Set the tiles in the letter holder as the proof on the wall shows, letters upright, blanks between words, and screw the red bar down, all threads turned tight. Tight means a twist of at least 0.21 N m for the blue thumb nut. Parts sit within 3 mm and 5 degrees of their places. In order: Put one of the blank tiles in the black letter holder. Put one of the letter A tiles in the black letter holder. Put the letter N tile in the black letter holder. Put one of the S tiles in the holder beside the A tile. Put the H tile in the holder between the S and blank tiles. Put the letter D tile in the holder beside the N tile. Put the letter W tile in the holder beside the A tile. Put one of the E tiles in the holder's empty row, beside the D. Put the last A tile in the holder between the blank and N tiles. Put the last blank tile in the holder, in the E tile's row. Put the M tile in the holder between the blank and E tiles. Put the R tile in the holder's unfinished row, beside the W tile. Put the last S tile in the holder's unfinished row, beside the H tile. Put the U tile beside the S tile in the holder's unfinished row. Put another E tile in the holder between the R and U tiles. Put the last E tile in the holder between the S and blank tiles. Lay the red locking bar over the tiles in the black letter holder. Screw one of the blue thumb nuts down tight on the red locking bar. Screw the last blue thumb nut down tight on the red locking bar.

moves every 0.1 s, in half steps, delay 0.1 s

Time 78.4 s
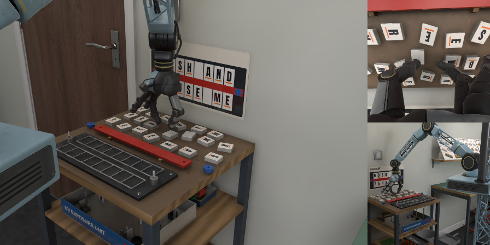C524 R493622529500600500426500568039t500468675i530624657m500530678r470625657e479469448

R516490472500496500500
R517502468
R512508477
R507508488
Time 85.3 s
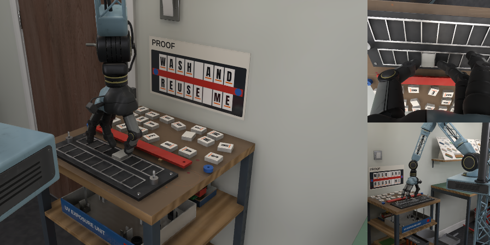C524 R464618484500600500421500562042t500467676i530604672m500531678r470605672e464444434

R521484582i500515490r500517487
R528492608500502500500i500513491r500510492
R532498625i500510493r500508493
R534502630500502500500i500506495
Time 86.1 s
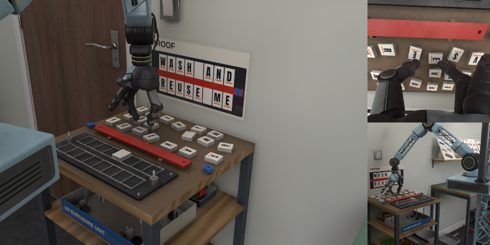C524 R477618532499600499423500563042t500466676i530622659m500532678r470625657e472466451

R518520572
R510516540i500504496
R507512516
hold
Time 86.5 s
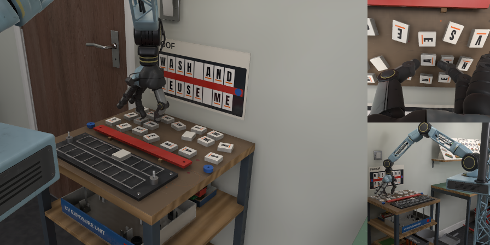C524 R480622542500600499423500564042t500466676i530622659m500532678r470625657e473475456

R500502500
hold
hold
hold
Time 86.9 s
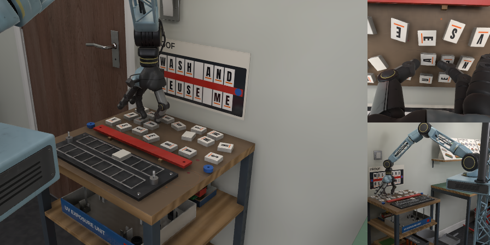C524 R480622542500600500423500564042t500466676i530622659m500532678r470625657e473475456

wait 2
R501502498t500504500i500503497m500497500
R501504498t500505500m500496500
R503506499t500505500m500496500
R502508501t500504500i500503497m500496500
R502506501t500504499i500502498m500495499r500499501
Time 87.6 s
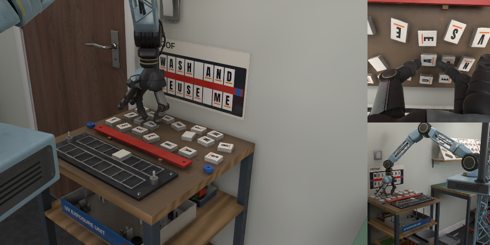C524 R480623542500600500423500564034t500471676i530621660m500528678r470625657e473475457

R500504500t500501500i500503497m500499500r500499500
R500502500t500502500m500498500
Rt500506499i500502498m500492498r500497503
Rt500501500i500504496m500499500r500501499
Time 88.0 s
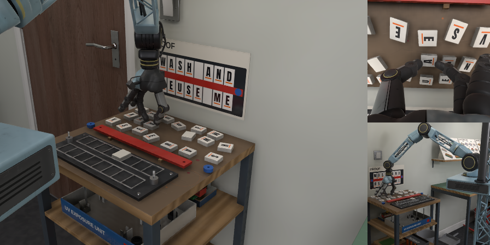C524 R480624542500600500423500564028t500473676i530620661m500524678r470623658e473476457

Rt500499500m500502501r500501499
R500500500
R500506500r500503497
R501512498r500503497
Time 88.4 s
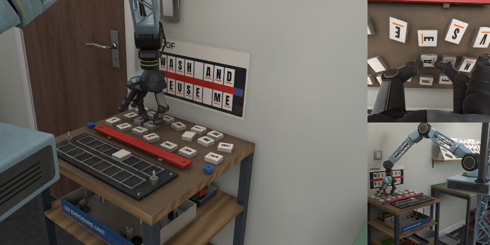C524 R480624542500600500423500564027t500474675i530619662m500524678r470620661e473476457

R500512500r500503497
R501508498r500503497
R506508496r500503497
R513508490m500502501r500503497
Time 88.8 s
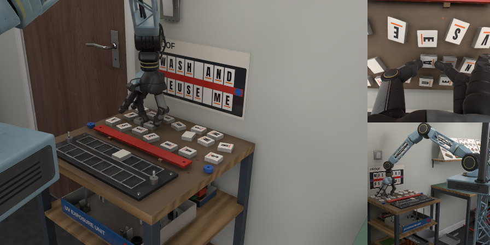C524 R480626542500600500423500564027t500473675i530619662m500524677r470618663e473477457

R520508482r500503497
R526508478
R525508482r500505496
R519506486m500499501
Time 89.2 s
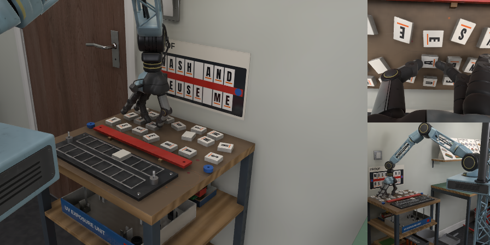C524 R483626539500600501423499564030t500473675i530619662m500526677r470616665e475476455

R510500491r500506495
R504490495r500505496
R501484498m500499501r500505496
R498482499
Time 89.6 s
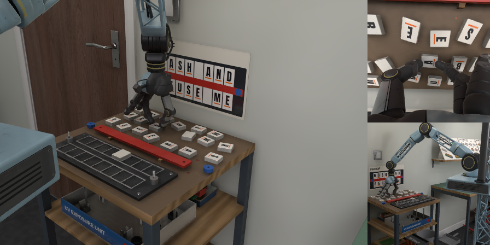C524 R486625538500600501423500564029t500473675i530619662m500526678r470621660e476475454

hold
R500496500m500500499r500502498
hold
hold
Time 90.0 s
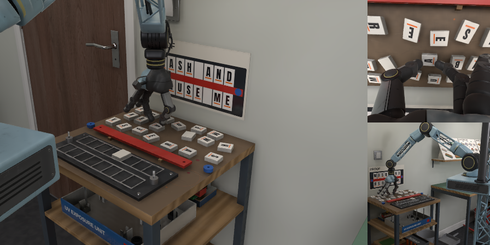C524 R486622538500600500423500564028t500473675i530619662m500525678r470623659e476473454

hold
R500502500t500497500m500502500
R499504502t500494500m500505500
R499506502t500491500m500508500
R499508502m500507500
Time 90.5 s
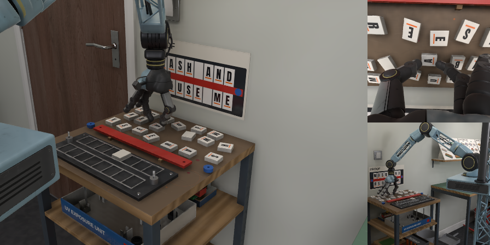C524 R485623538500600500423500564038t500468676i530619662m500530678r470623659e476474454

R499516502
R499526502
R500524500
R500514500
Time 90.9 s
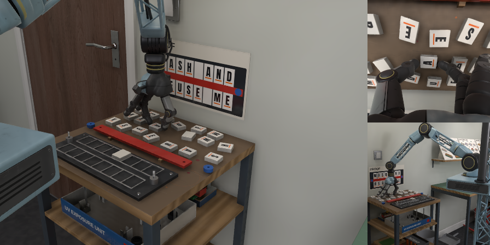C524 R485628538500600500423500564047t500464676i530619662m500534678r470623659e476477456

hold
hold
R500502500
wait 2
Rt500503500m500497500r500502498
Rt500504500m500496500
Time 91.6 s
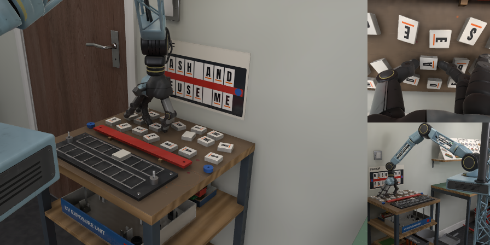C524 R485628538500600500423500564046t500464676i530619662m500533678r470623659e476477456

Rt500504500
Rt500504500m500496500
Rt500504499i500504496m500493498r500502498
R501498498t500509498i500501499m500485496r500498502
R501484498t500513496i500497503m500478493r500494505
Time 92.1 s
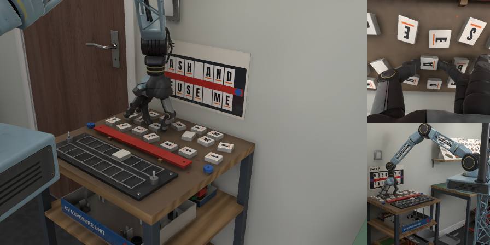C524 R485628538500600500423500564040t500468676i530619662m500531677r470621660e476477456

R498466499i500495504r500492506
R491460494500492500500t500515496i500494504m500479494r500492506
R483466484500480500500i500494504r500495504
R462474465500458500500i500494504r500498501
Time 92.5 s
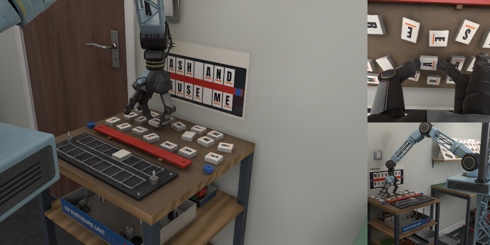C524 R484622537500600500420500560038t500468675i530612667m500529677r470609669e475471453

R441478448498436499500i500493504
R420484431497416501500i500493504r500499501
R410488423497404501500i500495503r500495503e509460463
R406494417497400501500i500494503r500495503e507464466
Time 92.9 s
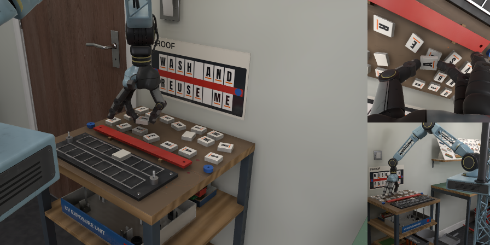C524 R470618526500600500401500513038t500469675i530604672m500530677r470608670e476462445

R404498418497400501500r500498501e502470473
R407504420497404501500r500498501e499478480
R413508426497412501500i500497501r500498501e496484488
R430512439499430502500i500497501r500497501e495492496
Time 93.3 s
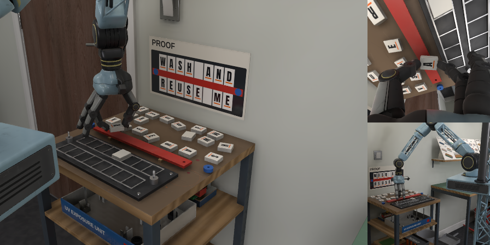C524 R451617509500600500417500444038t500469675i530599675m500530677r470604673e475457441

R447514455499452502500i500496501e495498502
R471512475497474501500r500497501e499504504
R487508490r500496502e500506504
R496506499r500495502e503504503
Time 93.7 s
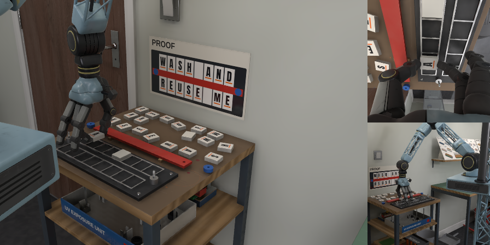C524 R441620501500600500439500421038t500469675i530594676m500530677r470600674e473457442

Re504502501
hold
hold
R502506501
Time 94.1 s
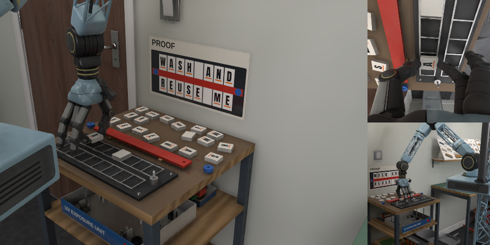C524 R440620501500600499439500421038t500469675i530594676m500530677r470595676e474457442

R502514501
R502520501
R500520500
R500514500502502501500
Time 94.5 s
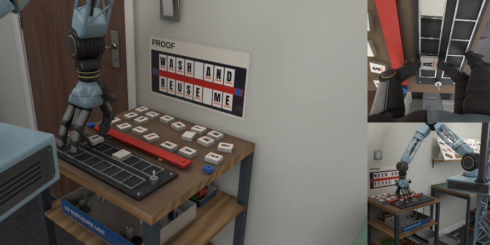C524 R441624501500600499439499421038t500469675i530594676m500530677r470595676e474459444

R500508500
hold
R500504500
hold
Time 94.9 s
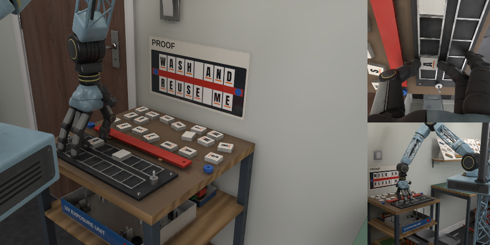C524 R441625501499600500438500422038t500469675i530594676m500530677r470595676e474460445

hold
R500502500t500507498m500489497
R500500500t500501500m500499500
Rt500499500m500501500
hold
R500498500t500499500m500501500
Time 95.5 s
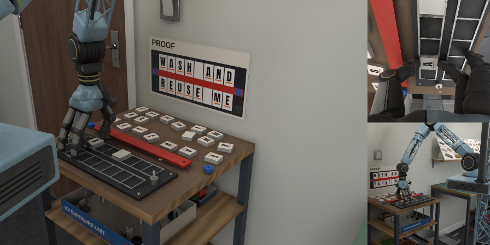C524 R441625501499600500438500422042t500467676i530594676m500532678r470595676e474460445

R500496500t500499500i500502499r500502499
R500482500t500496500m500503500
R502470501
R505466509i500513494r500513493
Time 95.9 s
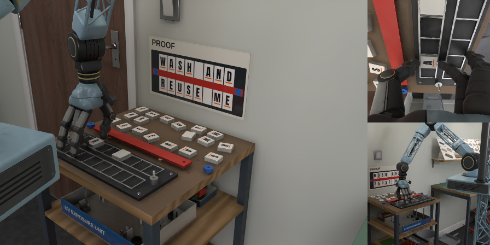C524 R441621501500600500438500422047t500464676i530596675m500534678r470597675e474457442

R508470523t500498500i500520489r500517490
R518478552498504499500m500501500r500516490
R526484581500506500500i500515489r500514491
R535492607500506500500i500511492r500510493
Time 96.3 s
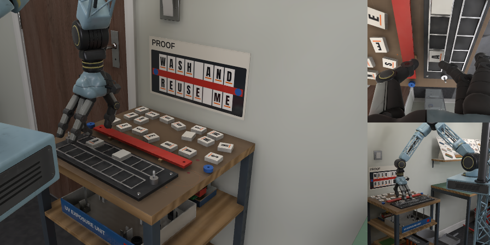C524 R444616511499600500436500423050t500463676i530616664m500535678r470616664e476459442

R542496620501508498500i500508494r500508494
R544502627501508498500i500504497r500504496
R541508629503508499500
R540514626503508499500
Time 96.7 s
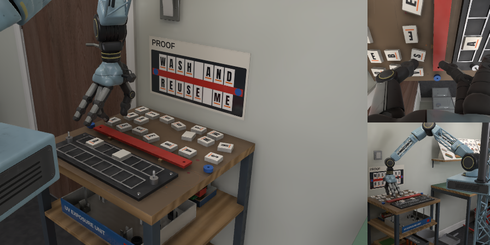C524 R454617537500600499432499427050t500462676i530624658m500536678r470623658e479474452

R538518619503508499500e499586551
R530520596503506499500r500501499
R524520570503504499500
R512516539
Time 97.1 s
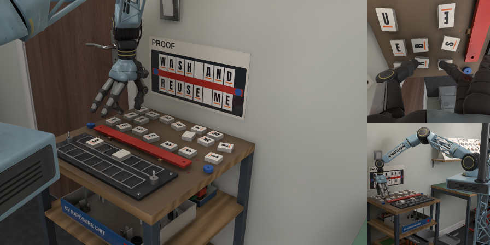C524 R460620556499600499429498430050t500462676i530624658m500536678r470624657e479487460

R504512517
hold
R502500501
hold
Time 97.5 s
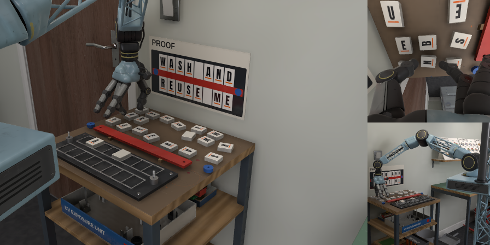C524 R462622560500600500428500430050t500462676i530624658m500536678r470625657e478492463

hold
hold
R503506499500502500500t500501500m500499500
R504512500t500502500m500497500r500499501
R504522500500502500500t500506499i500498502m500491499r500497503
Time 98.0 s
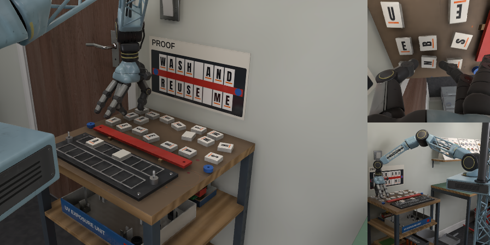C524 R462624560500600500428500431048t500463676i530624658m500535678r470624657e478493463

R502526501t500501500i500500499m500499500r500500501
R500522500i500501499r500501499
R500514500i500502498m500504501
Ri500504496
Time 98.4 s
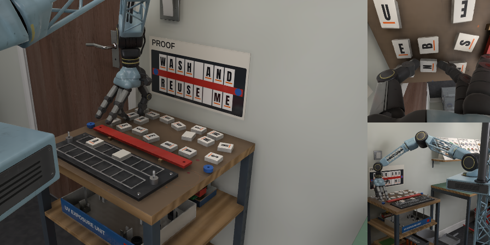C524 R462628560500600500427500431045t500465676i530622660m500533678r470624657e478496464

R500502500
hold
Ri500504496
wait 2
Rt500503500i500503497m500497500
Rt500505500m500495500
hold
